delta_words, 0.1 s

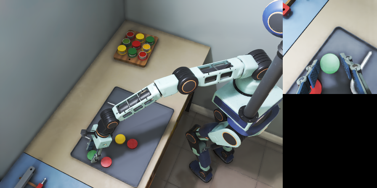R -237 1261 522, -38 91 -17, -41 0 91, 57. Base. Camera 2072, 0 82 57, 100 0 0

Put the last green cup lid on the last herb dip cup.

R right 0 close 7
